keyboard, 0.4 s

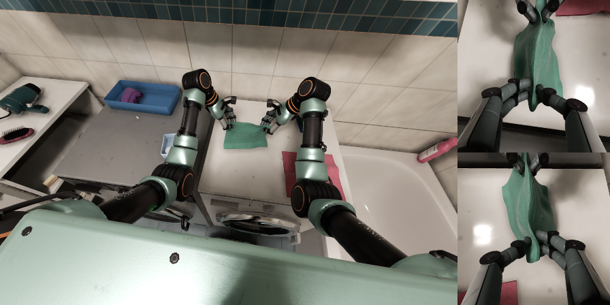R 150 533 465, -45 88 16, 17 -10 98, 5, tips 0 -10 143, 12 10 146, -12 12 145. L 12 533 481, 48 88 4, -9 10 -99, 4, tips 0 10 143, 12 -11 145, -12 -13 145. Base. Head 9 57. Camera 1482, 0 84 54, 100 0 0

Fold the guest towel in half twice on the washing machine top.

R> a11 r24 s77 i2 e2 j10 x5 L> a13 r25 s76 k1 q2 l10 x4
